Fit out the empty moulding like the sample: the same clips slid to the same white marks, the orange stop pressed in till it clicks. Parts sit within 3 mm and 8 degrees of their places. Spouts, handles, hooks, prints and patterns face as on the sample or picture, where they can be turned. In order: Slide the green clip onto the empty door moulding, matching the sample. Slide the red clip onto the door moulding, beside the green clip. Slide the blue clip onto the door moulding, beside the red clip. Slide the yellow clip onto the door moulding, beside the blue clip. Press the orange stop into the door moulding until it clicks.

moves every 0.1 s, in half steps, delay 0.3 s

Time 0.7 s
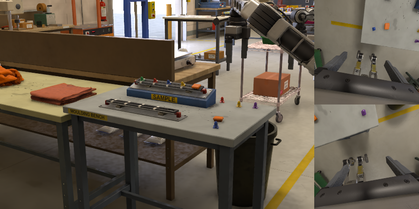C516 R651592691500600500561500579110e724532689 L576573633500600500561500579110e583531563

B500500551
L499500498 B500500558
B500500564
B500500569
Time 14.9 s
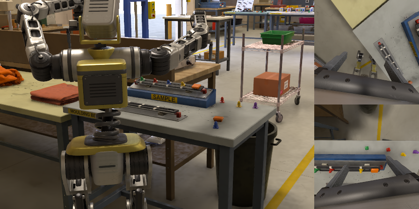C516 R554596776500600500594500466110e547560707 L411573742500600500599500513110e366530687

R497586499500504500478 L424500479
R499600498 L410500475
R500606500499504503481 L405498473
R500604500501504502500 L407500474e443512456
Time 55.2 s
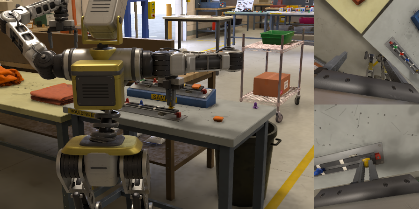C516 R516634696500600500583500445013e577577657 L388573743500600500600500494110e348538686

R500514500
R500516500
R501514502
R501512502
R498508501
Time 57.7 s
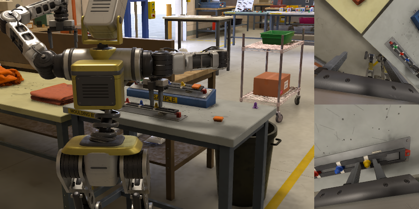C516 R498638707500600500584500445036e565579680 L388573743500600500600500494110e347538686

R504472498500500500504
R522466491500498500500
R546468480500494500504
R571482472500494500500
R585498464500494500504
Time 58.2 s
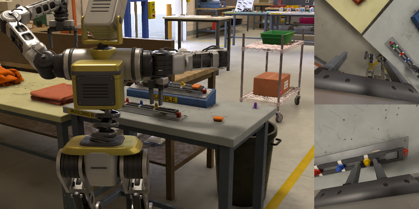C516 R499634707500600500584500445040e567577677 L388573743500600500600500494110e347538686

R592508460500492500500
R594510460499492498504
R594510460499494498500
R592510460499494498504
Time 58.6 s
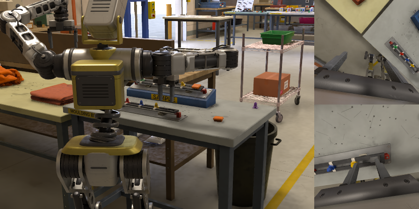C516 R513631701500600500586501449048e574577663 L388573743500600500600500494110e347538686

R593508462500492500500
R593510462500492500504
R593510462500492500500
R592510460499492498503e484498418
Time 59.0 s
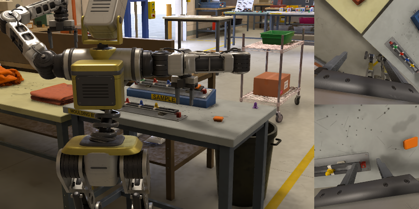C516 R536634691500600500589500454056e580575631 L388573743500600500600500494110e347538686

R587512463499494498500e482502432
R578514468499494498500
R556516477
R533516485500496500500
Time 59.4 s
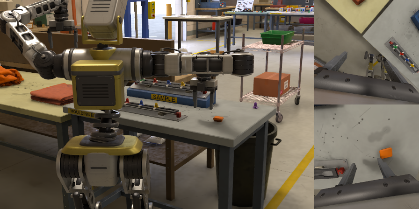C516 R556636683500600500591500459063e577574613 L388573743500600500600500494110e347538686

R515510494
hold
hold
hold
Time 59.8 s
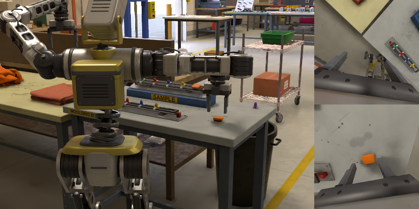C516 R566639679500600500593500462063e575573608 L388573743500600500600500494110e347538686

hold
R502512499
R502522499
R502528499
R500526500
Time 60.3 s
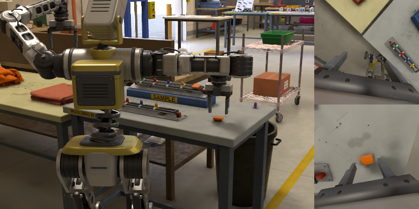C516 R567639679500600500593500462063e575573608 L388573743500600500600500494110e347538686

R499518498
R500510500
hold
hold
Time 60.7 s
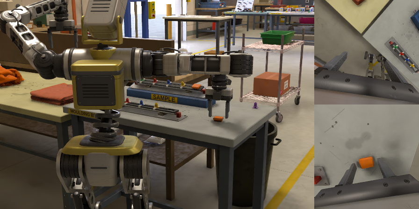C516 R567645679500600500593500462063e575573609 L388573743500600500600500494110e347538686

R500500500500500500460
R500500500500500500460
R500500500500500500460
R500500500500500500490
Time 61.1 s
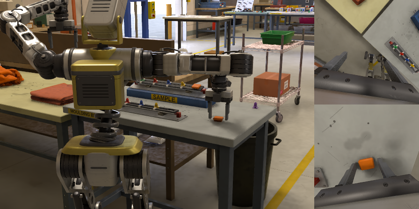C516 R567646679500600500593500462063e575573609 L388573743500600500600500494110e347538686

R500496500500500500490
R500484500500502500490
R494472501
R469468510500504500500
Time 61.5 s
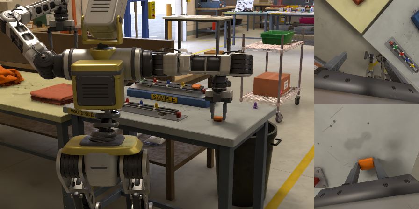C516 R567646679500600500593500462041e575573609 L388573743500600500600500494110e347538686

R440470520500508500500e510508527
R418476529500508500500e516512548
R407482533500508500500e519510567
R404486532498510501500e518508581
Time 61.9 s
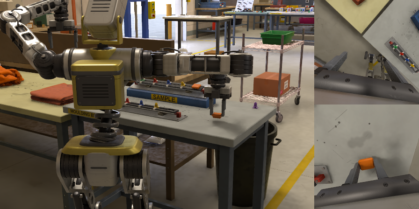C516 R562640680500600500592500460041e576573611 L388573743500600500600500494110e347538686

R404486532500510500500
R402488533500510500500
R404490532501510502500
R409492532501510502500
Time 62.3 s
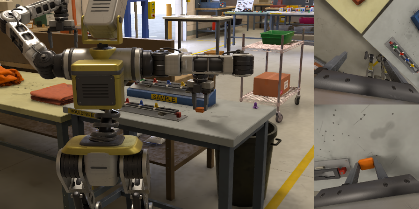C516 R542636687500600500589500454041e580575628 L388573743500600500600500494110e347538686

R417494528499508503500
R440502520498506501500
R464508512500506500500
R483506507
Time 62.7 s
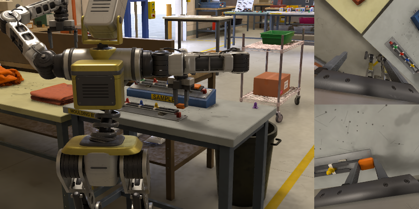C516 R524634693501600500586500448041e579576646 L388573743500600500600500494110e347538686

hold
R500500500
hold
hold
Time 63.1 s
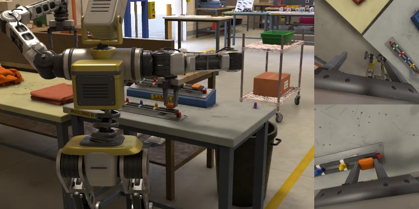C516 R515635696500600500583500445041e576578658 L388573743500600500600500494110e347538686

R502506499
R503512501
R503512501
R502510499
R497508499
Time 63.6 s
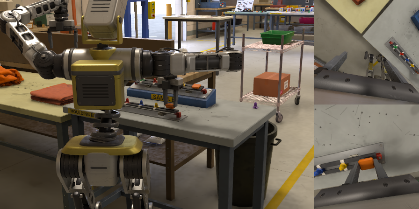C516 R515636696500600500584500445041e576578658 L388573743500600500600500494110e347538686

R495506498
R497510499
R502512499
R503508501
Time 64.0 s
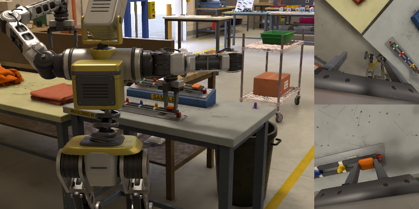C516 R515638696500600500583500445041e576578658 L388573743500600500600500494110e347538686

hold
R503508501500500500500
hold
hold
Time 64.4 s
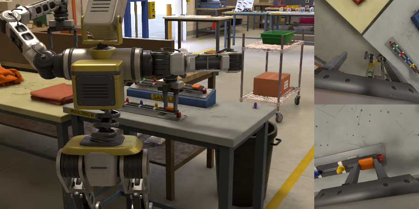C516 R515639696500600500584500445041e576579658 L388573742500600500600500494110e347538686

R502516499
R500522500
R500528500
R500532500
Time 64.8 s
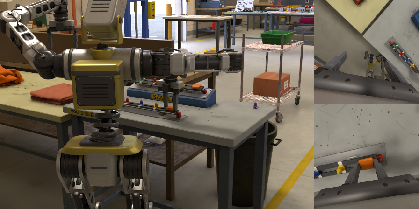C516 R515639696500600500584500445041e576579658 L388573742500600500600500494110e347538686

R500534500
hold
hold
R500520500
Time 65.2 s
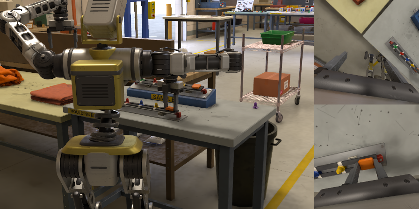C516 R515639696500600501584500445041e576579658 L388573742500600500600500493110e347538686

R500506500
R500500500
R500498500
hold
hold
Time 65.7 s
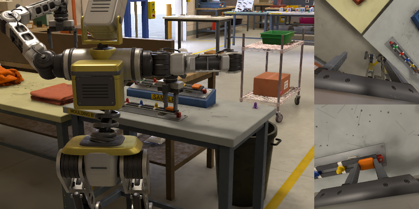C516 R515639696500600501584500445041e576579658 L388573743500600500600500494110e347538686

hold
R500496500498500501517
hold
hold
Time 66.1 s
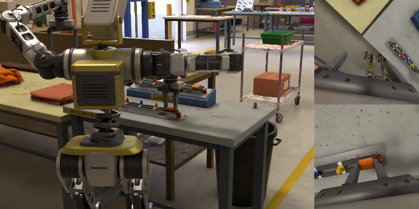C516 R515639696500600501584500445041e576579658 L388573743500600500600500494110e348538686

hold
R500494500
R500480500e499486503
R502458499
